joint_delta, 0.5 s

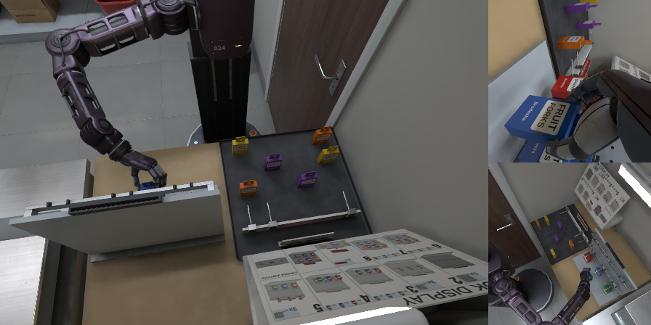R joints 84 77 -97 97 127 -34 -108, 527 -309 1014, 67 -3 -74, 4 100 0, 48, tips 13 10 105, 18 70 105, 3 71 105, -10 64 102, -23 65 92. Torso joints 713. Base. Camera 881 -136 1768, -44 13 -89, 21 98 4

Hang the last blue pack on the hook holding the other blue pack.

R498491500474518492475485t501521497i499487499m500493499r500500500l500500500
